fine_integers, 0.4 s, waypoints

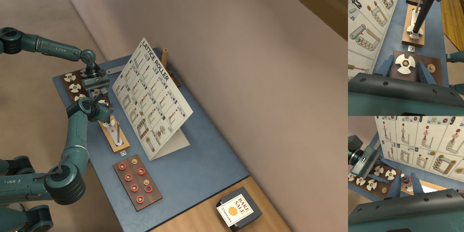R 569 -33 132, 61 35 -71, 50 -87 0, 27. L 585 72 32, -3 -70 -71, -100 4 0, 62. Base. Camera 310 -730 1131, 39 45 -81, 85 -50 13
56872,-3262,13239,-26403,-6974,-10933,2685,58546,7249,3161,17207,-17922,7049,6162,0,0,0

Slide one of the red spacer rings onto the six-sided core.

56882,-3346,6956,-26466,-7048,-10903,28,58555,7237,3188,17219,-17922,7044,6162,71,-11,0
